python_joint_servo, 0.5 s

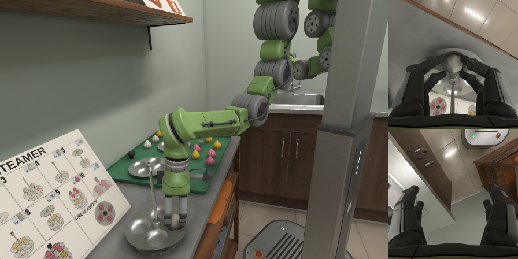R joints 24 -32 91 59 105 164 -8, 409 -341 212, 0 0 -100, 0 100 0, 126, tips 18 -74 147, 18 74 147, -18 74 147, -18 -74 147. L joints 92 0 44 57 144 120 9, 86 667 59, 7 7 -99, -77 64 -1, 27, tips 18 21 146, 18 -22 147, -18 -22 146, -18 21 146. Torso joints 763. Base. Camera -345 974 490, 70 -63 -33, -69 -73 -5
right.servo_j([0.415, -0.561, 1.591, 1.032, 1.839, 2.869, -0.147])
right.gripper.move(0.126)
right.move_thumb(0.018, -0.074, 0.147)
right.move_index(0.018, 0.074, 0.147)
right.move_middle(-0.018, 0.074, 0.147)
right.move_ring(-0.018, -0.074, 0.147)
left.servo_j([1.599, 0.006, 0.765, 0.994, 2.505, 2.087, 0.150])
left.gripper.move(0.027)
left.move_thumb(0.018, 0.021, 0.146)
left.move_index(0.018, -0.022, 0.147)
left.move_middle(-0.018, -0.022, 0.146)
left.move_ring(-0.018, 0.021, 0.146)
torso.move(0.763)
base.move(0.000, 0.000, 0.000)

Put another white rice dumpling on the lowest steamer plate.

right.servo_j([0.415, -0.560, 1.590, 1.031, 1.839, 2.869, -0.147])
left.servo_j([1.542, -0.107, 0.928, 1.077, 2.391, 2.282, 0.070])
left.gripper.move(0.028)
left.move_index(0.018, -0.021, 0.147)
left.move_middle(-0.018, -0.023, 0.146)
